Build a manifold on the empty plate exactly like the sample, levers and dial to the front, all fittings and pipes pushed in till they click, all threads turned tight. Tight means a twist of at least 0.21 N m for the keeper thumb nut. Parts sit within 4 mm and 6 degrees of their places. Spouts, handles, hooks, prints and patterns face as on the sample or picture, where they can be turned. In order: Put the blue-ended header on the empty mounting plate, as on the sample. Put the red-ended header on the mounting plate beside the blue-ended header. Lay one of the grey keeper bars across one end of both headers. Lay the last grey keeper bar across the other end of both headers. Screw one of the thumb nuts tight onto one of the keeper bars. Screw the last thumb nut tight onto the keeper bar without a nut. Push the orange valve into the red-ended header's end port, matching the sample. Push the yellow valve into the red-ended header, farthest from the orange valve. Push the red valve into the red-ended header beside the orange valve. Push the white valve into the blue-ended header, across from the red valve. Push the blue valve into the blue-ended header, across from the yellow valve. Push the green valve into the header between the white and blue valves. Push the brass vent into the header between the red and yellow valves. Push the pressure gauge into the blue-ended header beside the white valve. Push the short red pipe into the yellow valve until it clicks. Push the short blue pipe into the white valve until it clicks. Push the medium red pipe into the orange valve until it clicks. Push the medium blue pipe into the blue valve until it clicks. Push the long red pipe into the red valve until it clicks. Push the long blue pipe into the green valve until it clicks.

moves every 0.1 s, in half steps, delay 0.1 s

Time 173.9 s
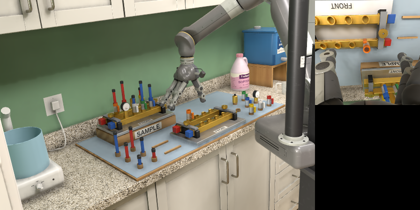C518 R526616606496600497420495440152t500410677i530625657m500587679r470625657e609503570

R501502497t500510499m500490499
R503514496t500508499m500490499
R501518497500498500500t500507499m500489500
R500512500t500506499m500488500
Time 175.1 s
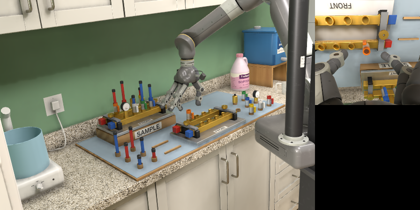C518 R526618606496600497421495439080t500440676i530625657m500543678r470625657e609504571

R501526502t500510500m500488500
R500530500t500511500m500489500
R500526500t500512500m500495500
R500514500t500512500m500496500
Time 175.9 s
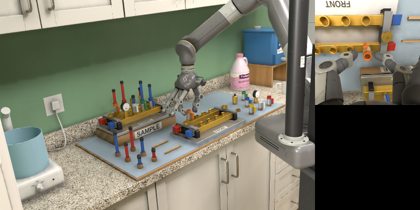C518 R527625606496600497421495439038t500465676i530625657m500527678r470625657e607506573

Rt500506500i500500499m500495500r500500499
Rt500512500m500491501
R500500500t500510501i500501499m500505502r500501499
Rt500511500r500503497
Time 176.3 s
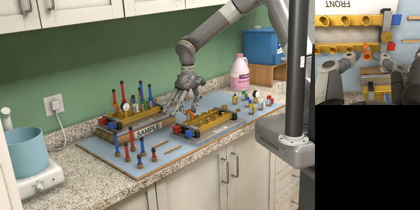C518 R527625606496600497421495439023t500473676i530621660m500519678r470621660e607506573

Rt500502499i500503497m500492498r500503497
Rt500511495i500499500m500474490r500500499
Rt500521489i500496503m500459479r500497502
Rt500529485i500494504m500454472r500495504
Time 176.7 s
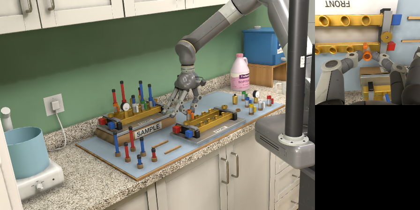C518 R526625606496600497421495439016t500478675i530618663m500517677r470618663e607506573

R501496502i500495504m500456473r500495504
R501490502i500497502m500455473r500497502
R500484500501504502500i500499501r500497502
R498480501499516503500i500498501
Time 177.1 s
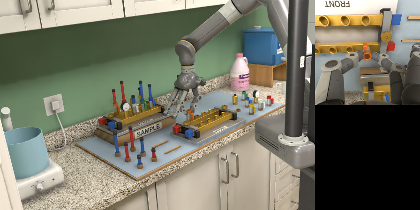C518 R526625606496600496421495439014t500479674i530610669m500516677r470610669e607506573

R496478500497526504500i500497502m500455472r500496502
R496478500498526505500m500454470
R497482499500520504500i500496502r500496502
Rt500527487i500498501r500494503
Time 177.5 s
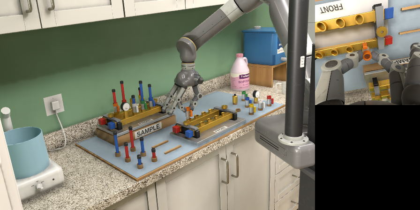C518 R525621606492600497412491454014t500479674i530607671m500516678r470606671e608504571

R500502500i500498501r500494503
Ri500496502r500494503
Rr500495502
R502500499499500498500r500495502
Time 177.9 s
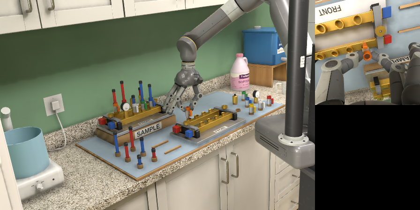C518 R525621606492600496411491456014t500479674i530604672m500516678r470600674e608504571

R504502503495498498500i500497502r500496502
R505502506492494497500
R504506504
R503512501i500500499
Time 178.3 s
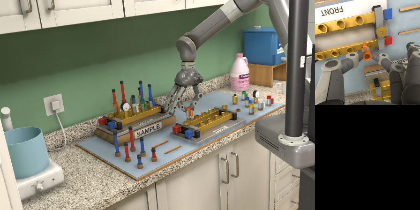C518 R526621607493600493412491454014t500479674i530600675m500516678r470595676e608505573

R502516499
R503518501i500500499
R504524498i500496502
R505528497
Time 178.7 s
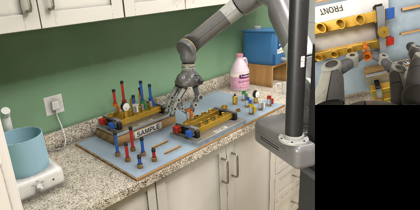C518 R526624607493600493412491454014t500480674i530599674m500517678r470595677e607506574

R506530495
R508534494
R509532491496500497500
hold
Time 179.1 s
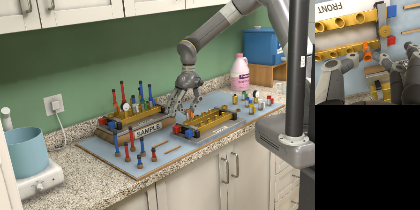C518 R526625608493600493412490454013t500481673i530595676m500518677r470595677e607506575

hold
R504522498
R504516498497500499500
R502508499496500502500
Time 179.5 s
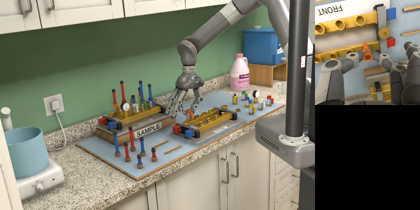C518 R526626607493599492412490454013t500481673i530595676m500517677r470595677e607506575

R503500501497500504500
R503494501497500504500
hold
hold
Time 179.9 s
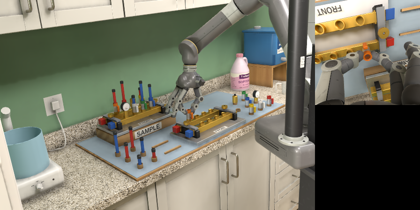C518 R527625607491599490412487454014t500480674i530595676m500517678r470595677e609506575

R500496500
hold
Rt500521491m500463481
Rt500507497m500487495
Rt500499500m500501500
Rt500498500m500502500
Rt500497500m500502500
Rt500497500m500503499
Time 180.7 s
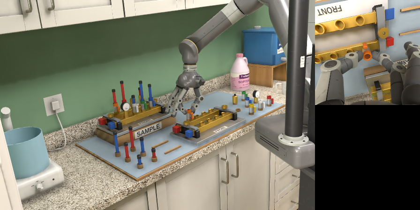C518 R527625607491599490412487454018t500478674i530595676m500519678r470595677e609506575

Rt500493501i500514492m500507500r500515492
Rt500495501i500520488m500506500r500522487
Rt500497501i500520487r500522486
Rt500499501i500515489r500515489
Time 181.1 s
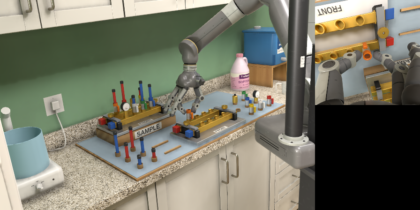C518 R527624607490599490412487454029t500473675i530606671m500525678r470607670e609506575

R502498499i500511492r500510492
R502488499
R503474501i500504497
R512454505500502500500r500502498
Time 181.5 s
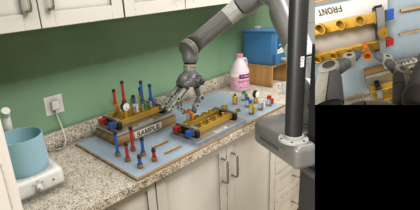C518 R527623607491599490412487454032t500471676i530623658m500526678r470623659e609505574

R526444511500506500500i500501499
R556462526502512499500
R581492540501516497500
R591508546501518497500
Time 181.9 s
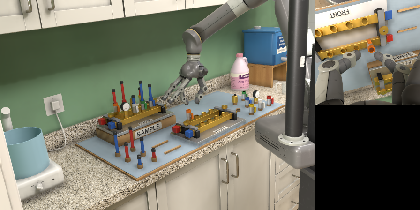C518 R533614610490599492410488458032t500471676i530624658m500527678r470625657e614501568

R592512545501518497500
R593512542501518497500i500502498
R592512545503518496500
R592512545503518496500
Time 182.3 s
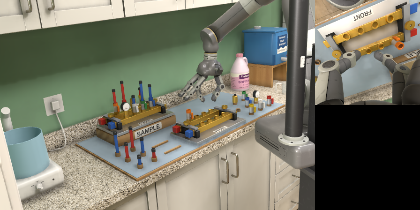C518 R553616620490599494405489471032t500471676i530623658m500526678r470625657e621499563

R591512543503518496500
R591512543503518496500
R591512543503518496500
R592512545503518496500
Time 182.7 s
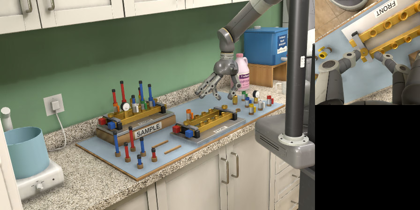C518 R574619629492600497402491484032t500471676i530623659m500526678r470625657e625498561

R592512545501518497500
R591512543501518497500
R589514542503518496500
R574526536503516496500
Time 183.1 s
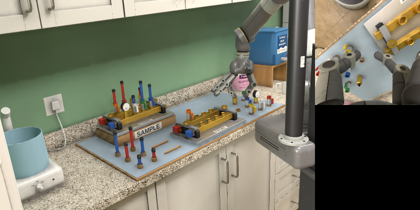C518 R594621639493600499400493498032t500471676i530623659m500527678r470625657e630498563

R557540527501512497500
R531540516501506497500
R510528506
R500514500
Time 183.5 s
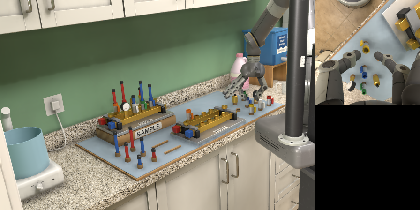C518 R607629645494600500400494507032t500471676i530623659m500526678r470625657e633501569

hold
hold
hold
R500512500
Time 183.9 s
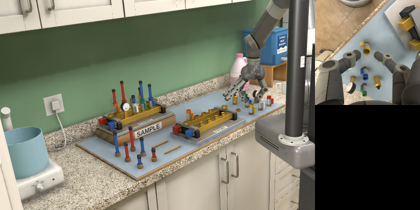C518 R607631645495600500400495507032t500471676i530623659m500526678r470625657e633501570

R500526500
R500530500
R500526500
R500516500
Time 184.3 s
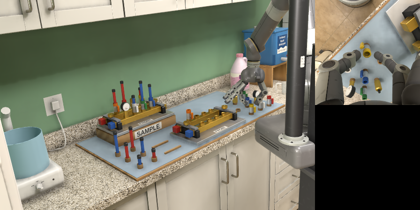C518 R607635645495600500400495507032t500471676i530623659m500526678r470625657e633502573

hold
hold
hold
Rt500508500i500502498m500491500
Rt500511500m500488500
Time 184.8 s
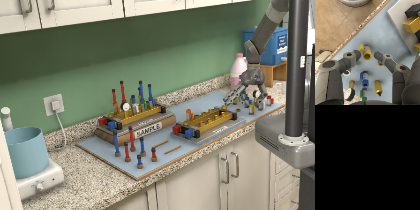C518 R607637645495600500400495507032t500471676i530623659m500526678r470625657e633503574

Rt500508500m500492500
Rt500508497i500501499m500488495r500497502
Rt500518492i500498501m500471485r500493506
Rt500528486i500495504m500457474r500493506
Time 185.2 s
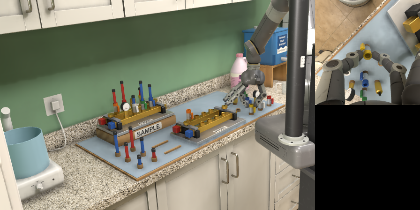C518 R607637645495600501400495507017t500478676i530622660m500519679r470624657e633503574

Rt500530484i500493506m500456473r500492506
R500498500t500531484i500494504m500455473r500492506
R500486500t500530485i500495503r500492505
R500470500i500496503r500492505
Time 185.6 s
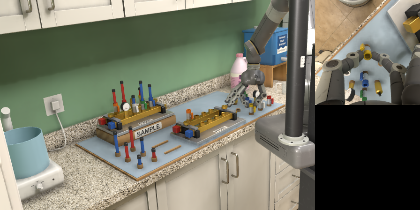C518 R607637645495600500400495507014t500480675i530614666m500517677r470616664e633503574

R492446497i500493504r500492505
R478428493r500492505
R450430485i500497502r500492505
R424444478498500501500i500496502r500492504
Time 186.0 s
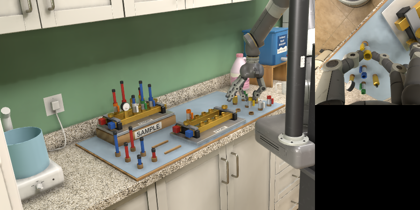C518 R605626645495600501400495507014t500480675i530604672m500518677r470605671e632500567

R409464475499500503500r500492504
R403474473i500498501
R401478472i500497501
R399480473499500503500
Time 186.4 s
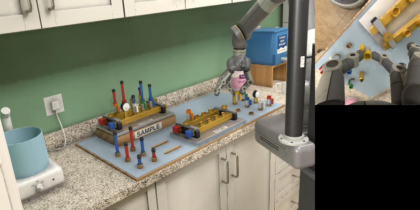C518 R586617640494600501400494507014t500480675i530601674m500518677r470596676e627498562

R399480473
R403482473499500503500i500496501
R416502475
R435524482
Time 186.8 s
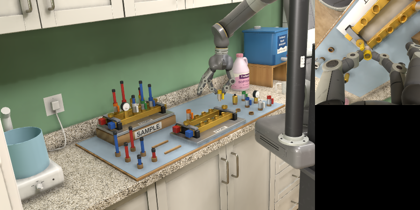C518 R564613634493600500401493507014t500480675i530597675m500518677r470595676e622499563

R464532491
R487528497502500504500
R499516498
hold
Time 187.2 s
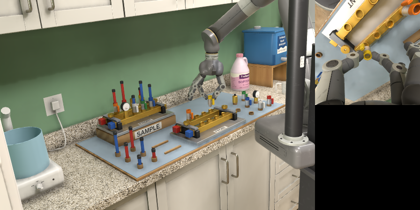C518 R555618631493600500401493507014t500480675i530595676m500518677r470595676e618501568

hold
R501502502494496496500
R502508504490492494500
R503516505493494495500
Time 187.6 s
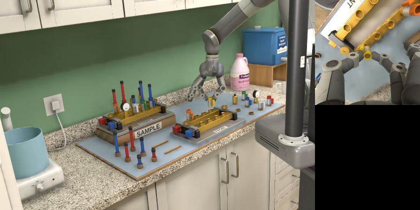C518 R555619631492600500401492507014t500480675i530595676m500518677r470595676e618501569

R501516502
R501516497
R502518499
R504522498
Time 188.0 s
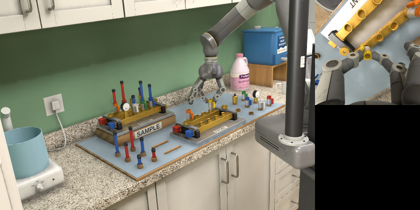C518 R555623631495600496400495503014t500480675i530595676m500518677r470595676e617503573

R504528498
R504528496
R506532495
hold
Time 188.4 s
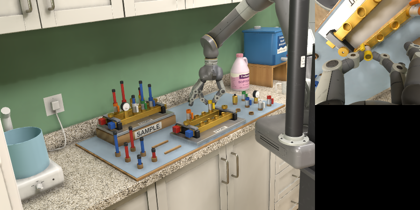C518 R555624632494600497400494503014t500482673i530595676m500519677r470595676e617504574

R506526495
hold
hold
R504514498498500501500
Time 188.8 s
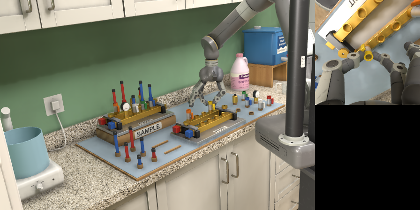C518 R555626631494600497400494503013t500483673i530595676m500519677r470595676e617504574

R504506498499500503500
R502498499499500503500
R502494499500500504500
R502494499
